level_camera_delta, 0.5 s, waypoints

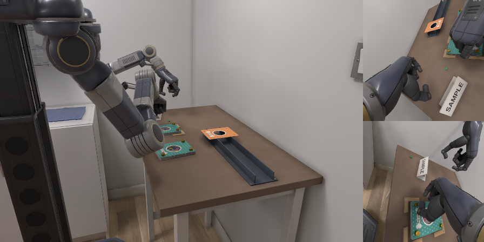R -127 375 1042, 0 100 1, 20 -1 98, 6, tips 18 31 106, 18 62 108, 6 43 74, -10 40 66, -22 39 60. L -65 314 1206, 1 100 0, -87 1 49, 25, tips 17 -19 106, 16 -74 108, 6 -43 74, -10 -40 66, -22 -39 59. Base. Camera 416, 0 34 94, 100 1 0

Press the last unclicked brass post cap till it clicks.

R579496516500500500499t500500500i500500500m500500500r500500500l500500500 L500500500500500500501t499501500i500500499m500500500r500500500l501500500 B500500500
